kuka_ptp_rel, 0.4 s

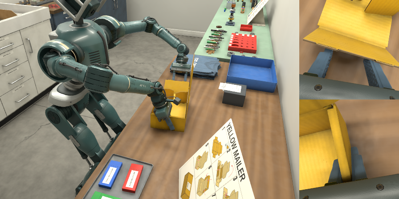R joints 100 28 -123 100 66 -52 77, 533 -114 24, 43 5 -90, 12 -99 1, 9. L joints 84 66 -102 93 124 -54 -67, 469 255 43, 8 -61 -78, -98 -20 5, 54. Torso joints 323. Base. Camera 738 -983 746, -29 79 -54, 94 34 0

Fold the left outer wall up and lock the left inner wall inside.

R: PTP_REL {A1 0.13, A2 0.12, A3 0.07, A4 0.24, A5 -0.02, A6 -0.13, A7 0.07}
R: GRIP(0.3)
L: PTP_REL {A1 4.07, A2 -0.30, A3 -2.40, A4 1.49, A5 6.00, A6 1.47, A7 33.85}
L: GRIP(60.4)
